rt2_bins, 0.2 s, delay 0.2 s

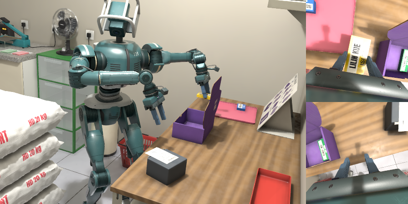R 561 -28 973, 29 29 -91, 52 -85 -10, 45. L 348 415 978, 28 19 -94, 57 -82 0, 56. Base. Camera 1725 -811 1569, -79 50 -34, 51 86 8

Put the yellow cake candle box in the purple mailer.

0 128 128 128 128 128 128 150 149 99 126 129 128 130 147 128 128 128
